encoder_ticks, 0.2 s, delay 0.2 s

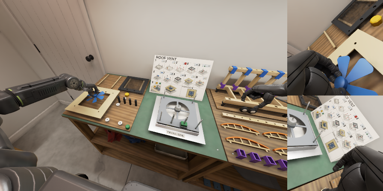R joints 105 72 -95 91 106 -64 -18, 540 -361 227, -1 0 -100, 81 58 0, 24, tips 13 14 105, 13 65 106, 5 37 62, -8 33 56, -18 32 50. L joints 102 81 -116 89 87 -40 9, 529 490 84, 0 0 -100, -100 2 0, 16, tips 12 -24 104, 20 -54 105, 5 -52 106, -8 -34 49, -18 -34 44. Torso joints 726. Base. Camera 133 23 542, 71 19 -68, 26 -97 0
3246,2872,965,3085,3256,1319,1839,24,13,14,105,13,65,106,5,37,62,-8,33,56,-18,32,50,3211,2969,731,3055,3033,1598,2152,16,12,-24,104,20,-54,105,5,-52,106,-8,-34,49,-18,-34,44,726,0,0,2048

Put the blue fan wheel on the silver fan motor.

3244,2873,964,3086,3256,1321,1838,24,13,13,105,13,64,106,5,37,62,-9,34,55,-18,33,50,3275,2893,709,3260,2829,1509,2496,1,13,-37,100,19,-47,103,5,-46,103,-8,-34,48,-18,-35,43,727,0,0,2048
